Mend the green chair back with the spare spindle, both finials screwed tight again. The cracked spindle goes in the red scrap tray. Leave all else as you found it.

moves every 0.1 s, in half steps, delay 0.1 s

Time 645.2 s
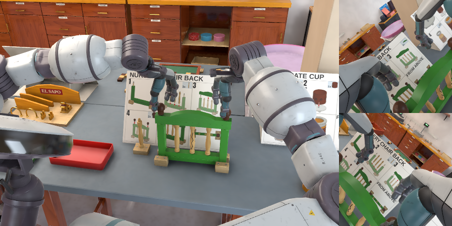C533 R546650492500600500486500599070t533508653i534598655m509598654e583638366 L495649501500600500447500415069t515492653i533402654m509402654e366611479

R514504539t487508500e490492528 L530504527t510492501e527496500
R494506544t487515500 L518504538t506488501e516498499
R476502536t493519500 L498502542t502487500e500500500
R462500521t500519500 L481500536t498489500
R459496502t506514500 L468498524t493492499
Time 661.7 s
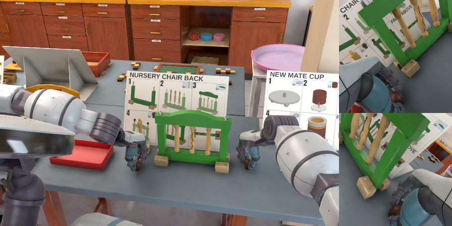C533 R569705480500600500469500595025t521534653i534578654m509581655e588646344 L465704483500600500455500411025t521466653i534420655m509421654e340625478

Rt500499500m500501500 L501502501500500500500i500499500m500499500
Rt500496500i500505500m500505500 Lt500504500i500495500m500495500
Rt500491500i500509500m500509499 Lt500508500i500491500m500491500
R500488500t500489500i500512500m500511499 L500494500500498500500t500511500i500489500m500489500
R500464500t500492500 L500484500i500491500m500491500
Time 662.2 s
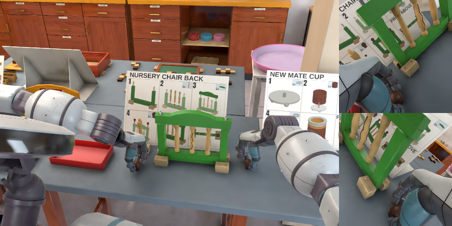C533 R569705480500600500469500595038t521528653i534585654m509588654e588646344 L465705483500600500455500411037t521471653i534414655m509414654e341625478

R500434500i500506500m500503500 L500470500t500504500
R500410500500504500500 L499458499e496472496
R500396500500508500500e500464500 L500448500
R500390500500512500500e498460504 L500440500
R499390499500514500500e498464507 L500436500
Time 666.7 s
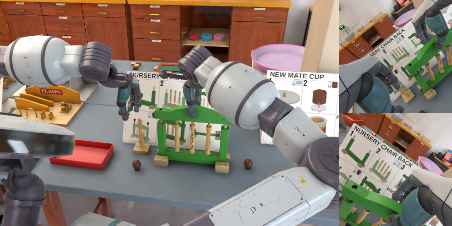C533 R518650491500600500520500598019t522539652i533578654m508578654e578619372 L464647482500600500463500407040t521472653i534412654m509411654e338601471

R504426499e491466502 L503500500i500499500
R527436491e499474487 L524500503500498500500
R556452482e512490465 L551500508501496499500
R583480473e521506449 L582500510501494501500
R601494468e524514440 L601498514501492501500
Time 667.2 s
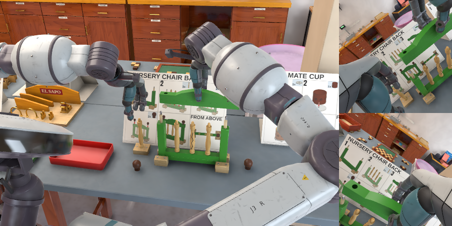C533 R528636488500600500520500598019t522539652i533578654m509578654e580615367 L473647484500600500465500406042t521473653i534411654m509411654e348599473

R608502467e526522436 L608498515500492500500
R605502467e523524439 L607500517501492499500
R599500467e518518443 L607498517501494499500
R601500465e515516446 L605502515501492499500
R604500465e514518447 L600518515501492499500
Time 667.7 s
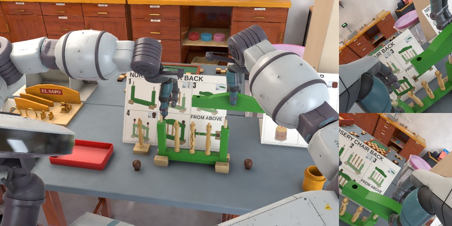C533 R556636479500600500520500598019t522539652i533578654m509578654e585620351 L501647488500600499472499404042t521473653i534411654m509411654e378597474

R605502467e511516452 L590542513501490499500
R602502470e509514454 L565570509501492499500
R595500471 L538588503501492499500
R576498474 L518582502503494497500
R555500480 L508564500501496499500e515526505
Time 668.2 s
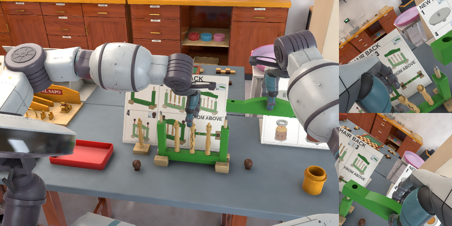C533 R581637471499600500520500598019t522539652i533578654m509578654e588624340 L517664490500600499479499402042t521473653i534411654m509411654e395605475

R529498490 L504532499e508508500
R510498496 L501510499e501506501
Le500500500
hold
hold
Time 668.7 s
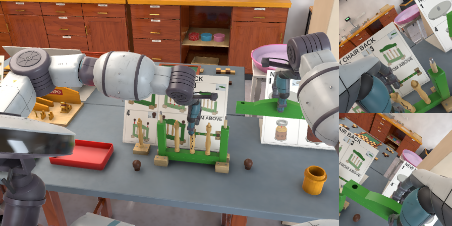C533 R585637469500600500520500598019t522539652i533578654m509578654e588625338 L518668490500600500480500402042t521473653i534411654m509411654e396606475

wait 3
R500498500
hold
hold
L501514499t500497500i500503500m500502500
L501530499t500494500i500507500m500506500
L500548497t500491500i500510500m500509500
L500552500t500489500i500511500m500511500
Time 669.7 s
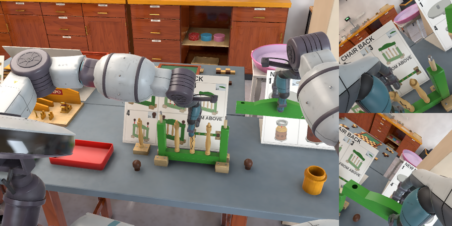C533 R585637469500600500520500598019t522539652i533578654m509578654e588625339 L518672490500600500480500402034t522469653i534415655m509415654e397609475

L500548500t500490500i500511500m500511500
L499536499t500491500i500505500m500510500e501516504
L499520499t500498500i500505500m500504500e503502500
Lt500497500i500503500m500503500e500500500
Lt500499500i499502500m501500500
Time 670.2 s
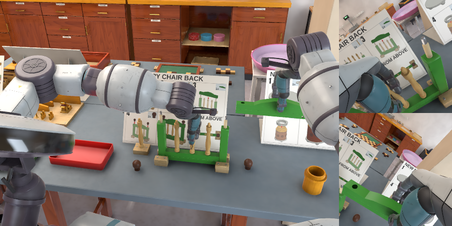C533 R585637470500600500520500598019t522539652i533578654m509578654e588624338 L518682489500600500480500402011t522459653i534426655m509428654e397613476

Lt501493498i499503499m500502499
Lt501488496i499505498m500505498
Lt501487496i499506498
Lt501488496i499508497m500507497
Lt500493498i499506498m500505498
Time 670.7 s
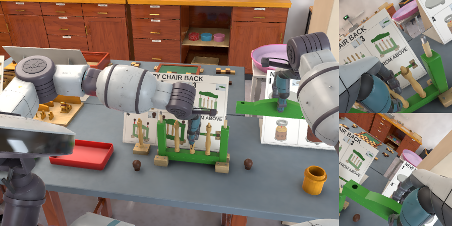C533 R585637469500600500520500598019t522539652i533578654m509578654e588625338 L518682489500600500480500402008t522456653i534427655m509428654e397613476

L500496500
L500476500
L500450500t501492498i499505499
L500426500e498458489
L499412496
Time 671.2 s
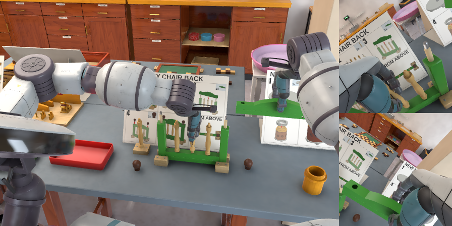C533 R585637470500600500520500598019t522539652i533578654m509578654e588625338 L518675490500600500480500402008t522457653i534428655m509429654e396609475

L490402480t501491497
L476406462t500491498
L453430445500500497500e458454492
Rt501519494m499488495 L431460439499500496500t501490497i498506498m499505498e432466499
L404490460495500486500t501488496i498507497m499506498e389500514
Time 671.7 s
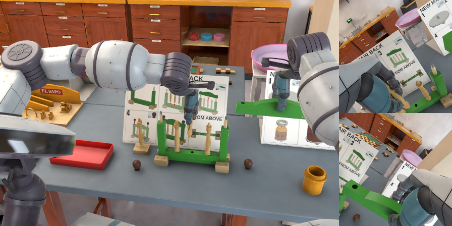C533 R585637469500600500520500598019t522539652i533578654m509578654e588624338 L511654481502600500480501402008t522457653i534428655m509429654e387597473

L389516490493500474500e347538525
L382532518490500471500t501488496e332562523
L384540530491502473500e334570510
L388542534491502473500e329574496
L391542531491502473500e332580482
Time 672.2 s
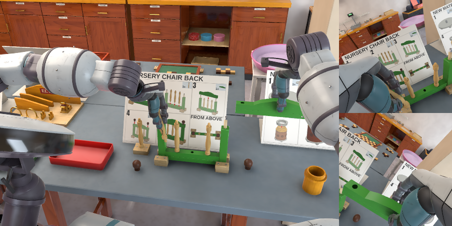C533 R585637470500600500520500598019t522539652i533578654m509577654e588625338 L483659481524597495479501402007t522456653i534428654m509430654e345611476

L389542533491502473500e335582466
Re500500500 L391544534492500470500e335580449
L389540536492500470500e343574434
L389542533492502470500e345570419
L391544534492502470500e357564408
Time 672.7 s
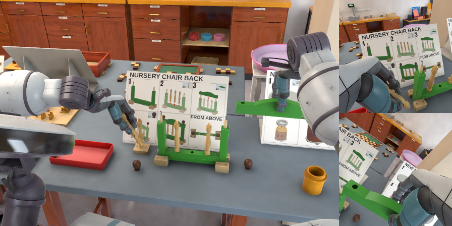C533 R585637470500600500520500598019t522539652i533578654m509577654e588625338 L456669489548587489478500403007t522456653i534428654m509430654e303631462

L391544534493502471500e369554400
L391544534493500471500e383546395
L394542534493500469500e399538394
L394542534493502469500e413522398
L396544532493502471500
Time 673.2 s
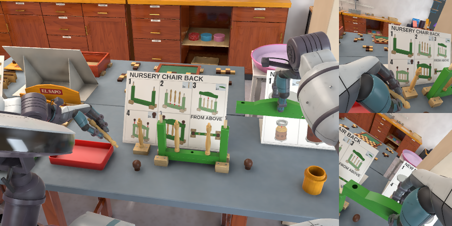C533 R585637469500600500520500598019t522539652i533578654m509577654e588625338 L428679498569570483476500403007t522456653i534428654m509430654e275642435

L415532528494500476500
L438526521495500483500
L465514512496500490500
L488506505
Lt500491497i499506498m500504498
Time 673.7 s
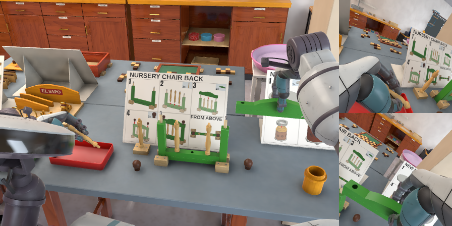C533 R585637469500600500520500598019t522539652i533578654m509577654e588625338 L412685503580557480475500403007t522456653i534428654m509430654e267644424

Lt500493498i499505498m500503498
L500502500
L499518499500498500500
L499536499i499505499
L496546498500496500500
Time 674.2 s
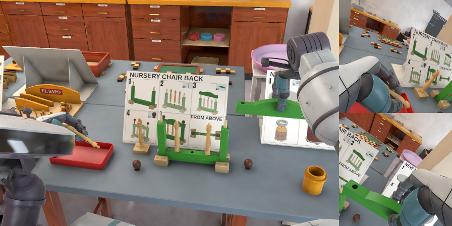C533 R585637469500600500520500598019t522539652i533578654m509577654e588625339 L412688503580557480476500403008t522457653i534428654m509429654e267645424

L494550500
L490548501500496500500
L487546504
L484542503
L486540502
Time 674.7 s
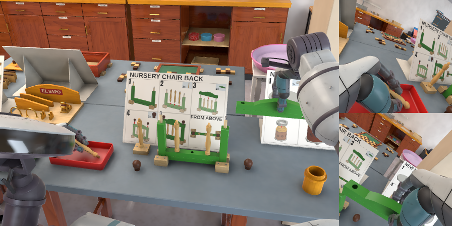C533 R585637469500600500520500598019t522539652i533578654m509577654e588625339 L409701503580557482479500402008t522457653i534428655m509429654e267647424

L491526502
hold
hold
Lt501490498i499506498
Lt501494498i499504498m500502499
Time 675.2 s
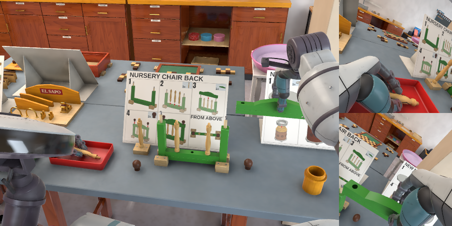C533 R585637469500600500520500598019t522539652i533578654m509577654e588625339 L408705504580557482479500402008t521457653i534428655m509430654e267647424

L500500500501500501500t500498500i500501500m500501500
Lt500501500i500499500m500499500
hold
Lt500501500i500499500m500499500
Lm500498500
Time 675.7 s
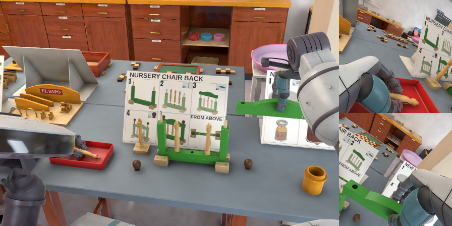C533 R585637469500600500520500598019t522539652i533578654m509577654e588625339 L408705504580557483479500402011t521459653i535426655m509429654e267647424

L500496500t500503500i499497500m500496500
L500474500t500508499i499491499m500490500
L501446501t500511499i499489499m500485500
L514418501501500507500t501510500i500490500m500487501
L531402502502500517500t500505501m500494501e510478520
L556398503506500527500e534472553
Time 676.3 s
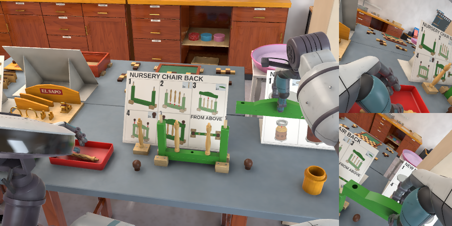C533 R585637469500600500520500598019t522539652i533578654m509577654e588625339 L410692504578560483479500402035t521470653i534414654m509413654e267645425

L573404506508500536500
L583410508509500543500
Rt500518495 L589416509511500544500
L597424506511500544500i500501500e617438618
L606438507509500546500e636426617
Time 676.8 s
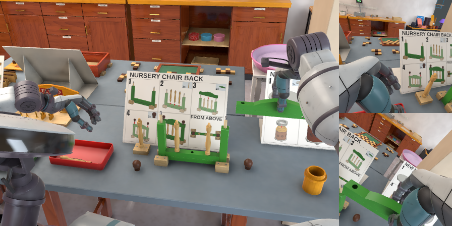C533 R585637470500600500520500598019t522538652i533577654m509577654e588625339 L428669506553584489479500402036t521470653i534413655m509414654e288634450

L610454508510500547500e650420607
L613472508509500546500e664426594
L613488508511500544500e667428578
L613498508509500543500e675434562
L597524506508500536500
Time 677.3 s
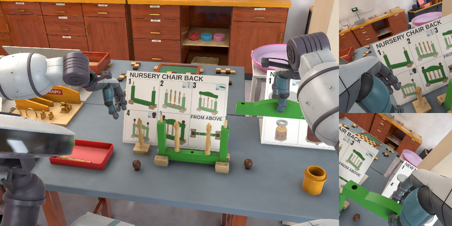C533 R585637470500600500520500598019t521538653i533577654m509577654e588625339 L455661509517599496480500402036t521470653i534414655m509414654e329615472

L576562504507500526500
L544580504505500514500
L517574501e529520511
L501550499e504516504
L499520499
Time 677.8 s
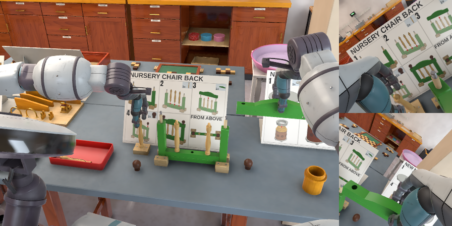C533 R585637470500600500520500598019t521538653i533577654m509577654e588625339 L468676510500600500480500402036t521470653i534414655m509414654e346617478

hold
hold
L500506500t500499500i500501500
L501528501t500495500i500504500m500504500
L501550501t500492500i500508500m500507500
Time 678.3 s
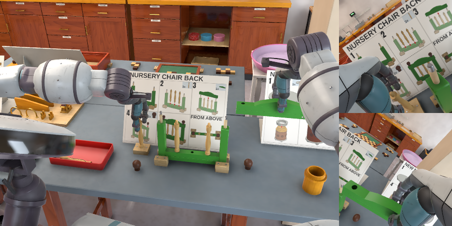C533 R585637469500600500520500598019t521538653i533577654m509577654e588625339 L468678510500600500480500402035t521470653i534415655m509414655e346618478

L501560501t500489500i500510500m500510500
L500554500t500489500i500511500m500511500e504522504
Re500496497 L500534500t500495500i500506500m500505500
Lt500495500i500505500m500505500
L500498500t501497499i499502499m500501499
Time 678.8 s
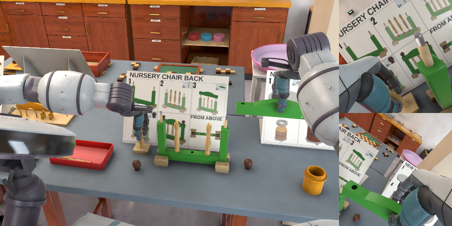C533 R585637470500600500520500598019t521538653i533577654m509577654e588624338 L469690510500600500480500402012t521458654i534427655m509425655e347622479

Lt501492497i499504498m500503498
Lt502487495i499506497m500505497
Rt501520494 Li499506498
Lt501488496i499507498m500506498
L499498499500502500500
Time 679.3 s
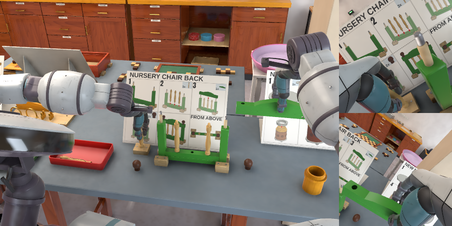C533 R585637470500600500520500598019t521538653i533577654m509577654e588625338 L468690510500600500480500402008t522455652i534427654m509427654e347622479

hold
hold
L500488500
L500464500
L500436500500498500500
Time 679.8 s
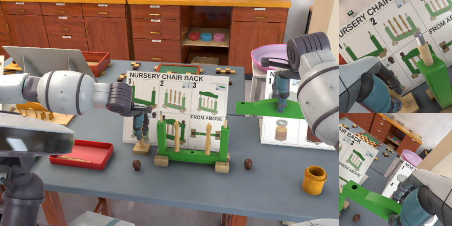C533 R585637470500600500520500598019t522538653i533577654m509577654e588625338 L468688510500600500479500402008t521456653i534428654m509427654e346621479

L500416500
L500402500e499454490
Re499498499 L500394500e503448489
L509392498e512450489
L524394494e529446490
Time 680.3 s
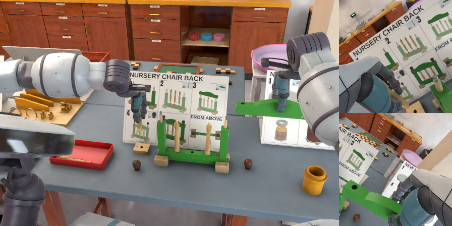C533 R585637470500600500520500598019t522538653i533577654m509577654e588624338 L468664510501600500480500402008t521456653i534428654m509427654e347610476

L550412490
L579434485
L599464481e599474502
L609482480e608480500
L610492479e609484495
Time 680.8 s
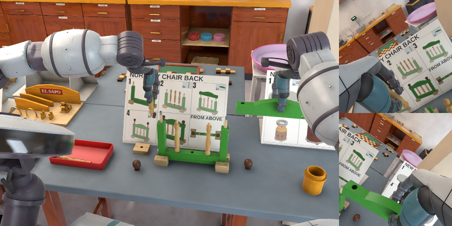C533 R585637469500600500520500598019t522538653i533577654m509577654e588624338 L486647506500600499480500402008t521456652i534428654m509427654e368601476

L609498477e609492493
L605506473e602500491
L598520465e597502488
L577542454
L542566443
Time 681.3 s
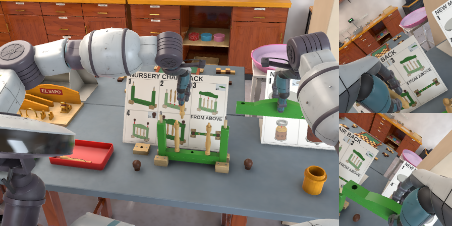C533 R585637469500600500520500598019t522538653i533577654m509577654e588624338 L514649499500600499480499402008t521456652i534428654m509427654e394601473

L515588448
L502600466e509538510
L501594483
L499576493
L500548497
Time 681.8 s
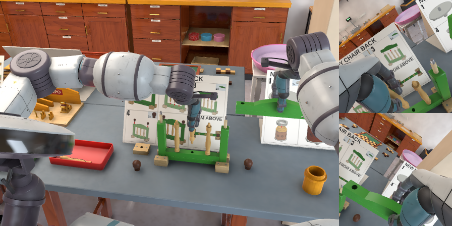C533 R585637470500600500520500598019t522538653i533577654m509577654e588625338 L518672489500600500480500402008t521456652i534428654m509427654e396611476

L500522500
L500504500
hold
R500500500
L499502501
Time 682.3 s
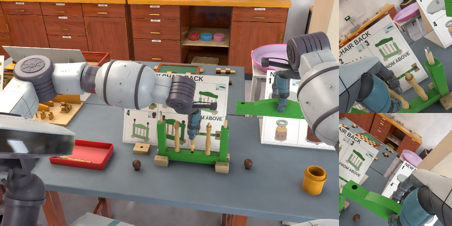C533 R585637469500600500520500598019t522538653i533577654m509577654e588625338 L518676489500600500480500402008t521456652i534428654m509427654e397613476

L500506503
L500510503
L501512501
L500512500
L500510500
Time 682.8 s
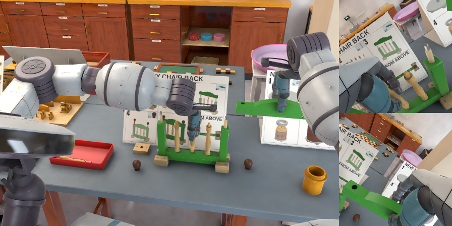C533 R585637469500600500520500598019t522538653i533577654m509577654e588625338 L518679490500600500480500402008t521455652i534428654m509427654e397614477

L500510500e501496499
L500516500e500500500
L500500500e499504501
hold
hold
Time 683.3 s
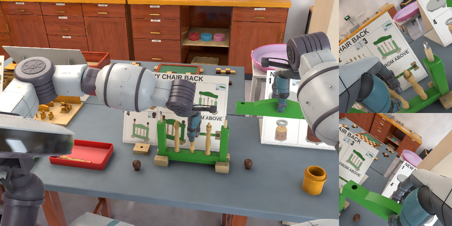C533 R585637469500600500520500598019t522538653i533577654m509577654e588624338 L518679490501600500480500402008t521455652i534428654m509427654e397614477

hold
hold
hold
hold
L500504500
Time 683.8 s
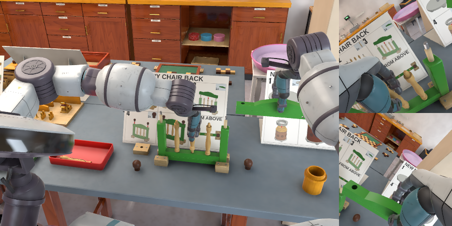C533 R585637469500600500520500598019t522538653i533577654m509577654e588624338 L518679490500600500480500402008t521455652i534428654m509427654e397615477

L500508500
L499510499
L499510499
L500510500
L500510500
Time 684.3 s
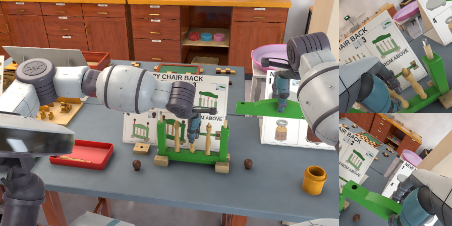C533 R585637469500600500520500598019t522538653i533577654m509577654e588624338 L518681490500600500480500402008t521455652i534428654m509427654e397616477

hold
hold
hold
L500500500500502500500t501495499i499504499m500503499
Lt500499500i500501500m500501500
Lt500501500i500499500m500499500
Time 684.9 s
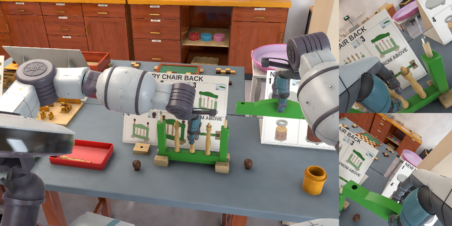C533 R585637469500600500520500598019t522538653i533577654m509577654e588624338 L518682490500600500479500402009t521456653i534428655m509427654e397616477

hold
Lt500500499i500499500m500499500
Lt500501500i500498500m500498500
Lt500505500i500494500m500494500
L500496500t500511500i500489499m500490499
L500472500500498500500t500513501i499488500m500489500
